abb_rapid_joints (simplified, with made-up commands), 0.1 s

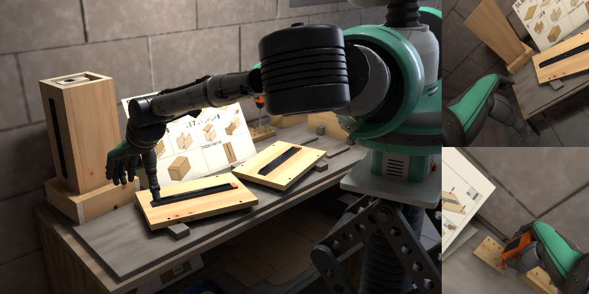R joints 36 49 -17 91 41 -73 20, 582 -395 1030, 6 -1 -100, 99 -14 6, 37, tips 15 19 124, 21 71 125, 4 71 125, -13 71 122, -27 87 110. L joints 34 110 -47 121 97 -33 3, 395 398 1040, -1 -1 -100, -97 26 1, 96, tips 15 12 123, 21 -106 124, 4 -106 125, -13 -107 122, -28 -104 102. Torso joints 341. Base. Camera -207 944 1454, 54 -75 -38, -82 -58 -3
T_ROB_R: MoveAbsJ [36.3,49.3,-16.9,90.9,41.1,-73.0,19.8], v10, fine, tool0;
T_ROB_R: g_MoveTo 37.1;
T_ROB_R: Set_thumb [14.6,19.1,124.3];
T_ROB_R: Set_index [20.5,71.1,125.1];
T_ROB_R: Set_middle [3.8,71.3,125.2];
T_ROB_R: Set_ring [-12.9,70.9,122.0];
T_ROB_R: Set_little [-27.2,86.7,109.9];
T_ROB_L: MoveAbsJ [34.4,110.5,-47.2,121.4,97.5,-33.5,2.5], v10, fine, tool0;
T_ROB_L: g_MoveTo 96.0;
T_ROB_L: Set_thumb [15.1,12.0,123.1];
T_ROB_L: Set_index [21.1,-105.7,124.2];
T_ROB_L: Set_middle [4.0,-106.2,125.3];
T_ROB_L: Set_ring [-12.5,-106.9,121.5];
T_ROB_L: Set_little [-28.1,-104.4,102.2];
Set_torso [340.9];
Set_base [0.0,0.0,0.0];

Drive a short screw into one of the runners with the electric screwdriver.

T_ROB_R: MoveAbsJ [36.4,49.4,-16.9,90.9,41.2,-73.2,19.7], v20, fine, tool0;
T_ROB_R: g_MoveTo 22.5;
T_ROB_R: Set_thumb [13.5,38.2,120.3];
T_ROB_R: Set_index [20.2,61.6,123.1];
T_ROB_R: Set_middle [4.2,66.0,124.0];
T_ROB_R: Set_ring [-12.5,68.2,121.2];
T_ROB_R: Set_little [-27.8,89.9,108.7];
T_ROB_L: MoveAbsJ [34.4,110.5,-47.2,121.4,97.6,-33.4,2.5], v10, fine, tool0;
